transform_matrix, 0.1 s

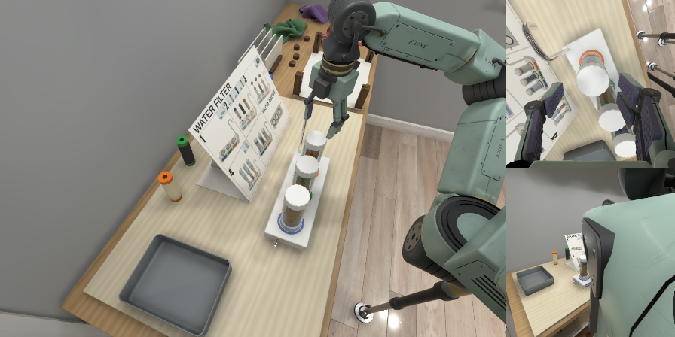R 596 7 251, 0 1 -100, -99 -16 0, 72. Base. Camera 299 396 685, 50 -31 -81, -55 -84 -2
matrix: 0.162 -0.987 0.001 0.596 -0.987 -0.161 0.005 0.007 -0.005 -0.002 -1.000 0.251; gripper: 0.072
base: 0.000 0.000 0.000

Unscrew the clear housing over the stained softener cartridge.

matrix: 0.159 -0.987 0.001 0.594 -0.987 -0.158 0.005 0.009 -0.004 -0.002 -1.000 0.236
